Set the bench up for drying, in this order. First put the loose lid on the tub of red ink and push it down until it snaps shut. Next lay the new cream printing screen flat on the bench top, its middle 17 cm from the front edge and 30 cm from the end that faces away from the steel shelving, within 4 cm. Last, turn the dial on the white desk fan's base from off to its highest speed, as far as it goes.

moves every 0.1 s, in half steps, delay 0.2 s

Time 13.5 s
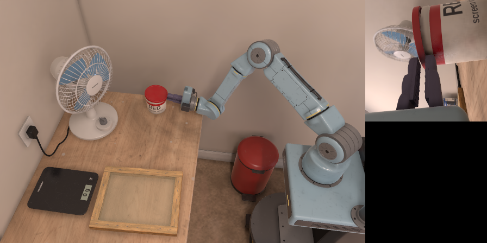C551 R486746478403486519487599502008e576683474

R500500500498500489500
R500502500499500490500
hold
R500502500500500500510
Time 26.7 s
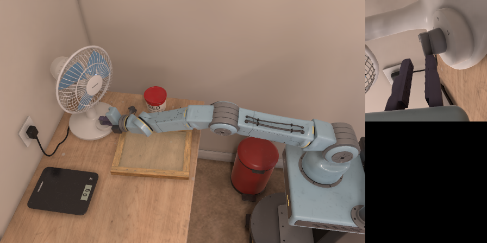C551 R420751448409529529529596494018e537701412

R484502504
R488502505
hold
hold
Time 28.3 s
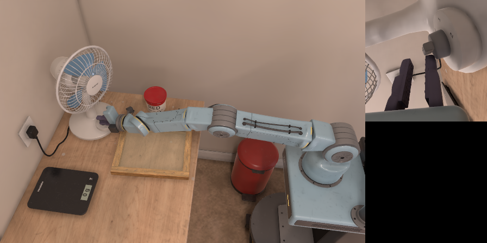C551 R417751449409529529528596491018e536706413

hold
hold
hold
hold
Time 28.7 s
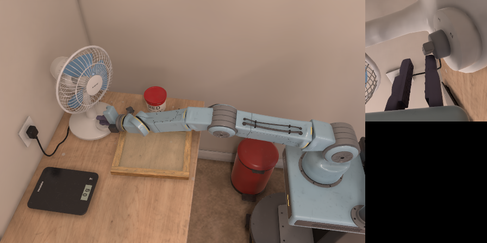C551 R417751449409529529528596491018e536706413

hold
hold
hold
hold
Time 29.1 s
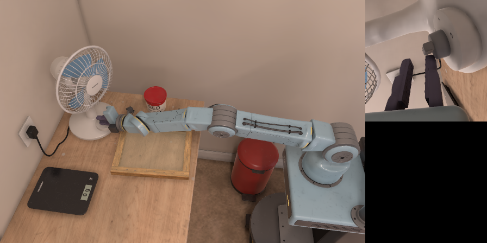C551 R417751449409529529528596491018e536706413

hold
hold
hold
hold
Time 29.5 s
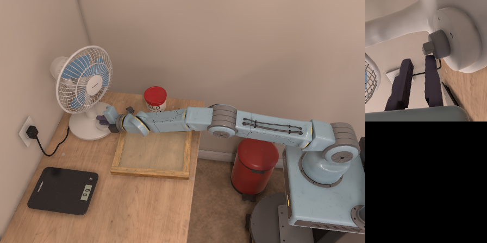C551 R417751449409529529528596491018e536706413

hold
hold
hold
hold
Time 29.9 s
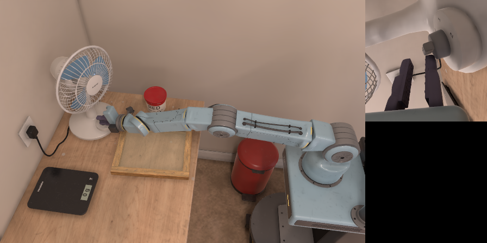C551 R417751449409529529528596491018e536706413

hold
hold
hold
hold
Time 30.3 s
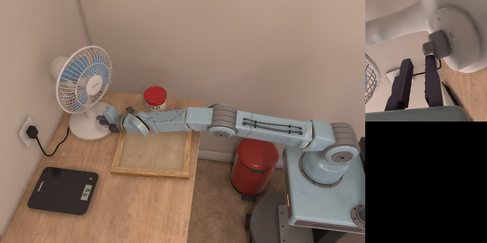C551 R417751449409529529528596491018e536706413

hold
R520496492
R542490483e512426492
R556484475e519412491
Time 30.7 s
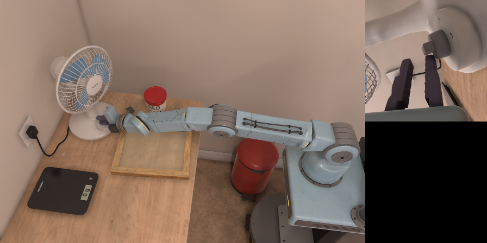C551 R418751449409529529528596491018e536706413

R559482475499500496540e522414488
R563474471499500493540e530408483
R569464469497500491540e535406479
R572458469495500488540e542406477
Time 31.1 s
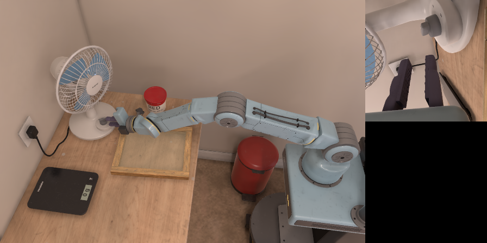C551 R430748443409531529529595491025e540688411

R572458466496500487528e546410476
R572458466496500487500
R568460470496500490500
R543474482497500494500
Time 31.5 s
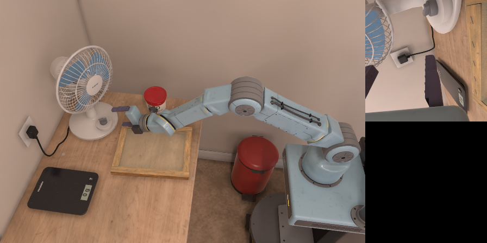C551 R446739436412538528537592489072e549668406

R513492493499500496500
hold
hold
R501500501
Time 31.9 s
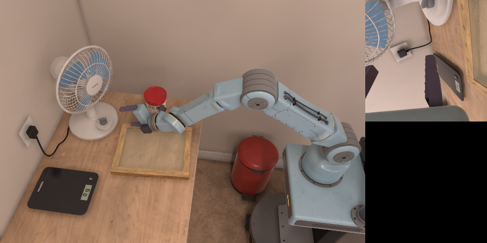C551 R453734433414542527540591487072e556658403

hold
hold
hold
hold
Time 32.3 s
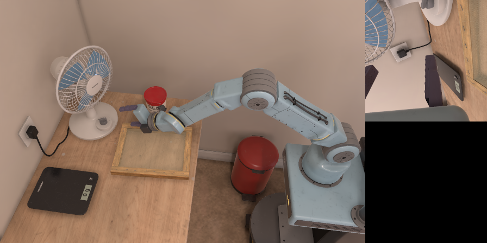C551 R453734433414542527540591487072e556658403

hold
hold
hold
hold
